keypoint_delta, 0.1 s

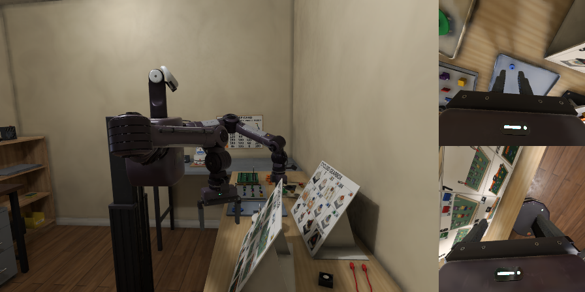R -10 381 811, 0 100 0, -95 0 -30, 110. L 304 483 1344, 0 100 0, 15 0 -99, 27. Base. Camera 545, 0 15 99, 100 3 0

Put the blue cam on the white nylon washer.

R500500500 L500511499 B500500500
